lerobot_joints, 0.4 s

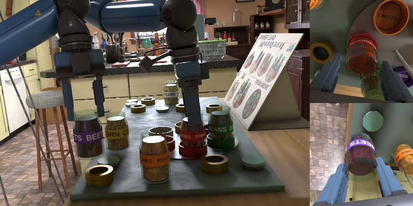R joints -5 -16 131 -15 -111 69, 339 -248 145, 8 -23 -97, 94 35 0, 48. L joints -39 43 44 -3 -84 42, 557 -158 106, 8 0 -100, -4 100 0, 65. Torso joints 815. Base. Camera 511 -881 290, -5 98 -20, 100 4 -7
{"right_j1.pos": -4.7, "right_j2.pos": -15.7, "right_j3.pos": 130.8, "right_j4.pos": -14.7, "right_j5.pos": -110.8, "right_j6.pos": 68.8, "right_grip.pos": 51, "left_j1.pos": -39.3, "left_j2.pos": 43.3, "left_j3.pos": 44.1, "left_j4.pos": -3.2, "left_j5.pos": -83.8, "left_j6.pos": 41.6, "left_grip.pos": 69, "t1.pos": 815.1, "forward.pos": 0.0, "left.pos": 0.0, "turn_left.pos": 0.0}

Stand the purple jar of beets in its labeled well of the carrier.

{"right_j1.pos": -4.8, "right_j2.pos": -15.7, "right_j3.pos": 131.0, "right_j4.pos": -14.8, "right_j5.pos": -110.9, "right_j6.pos": 68.8, "right_grip.pos": 43, "left_j1.pos": -39.2, "left_j2.pos": 41.8, "left_j3.pos": 50.9, "left_j4.pos": -3.3, "left_j5.pos": -89.3, "left_j6.pos": 42.7, "left_grip.pos": 69, "t1.pos": 815.3, "forward.pos": -0.2, "left.pos": 0.2, "turn_left.pos": 0.0}
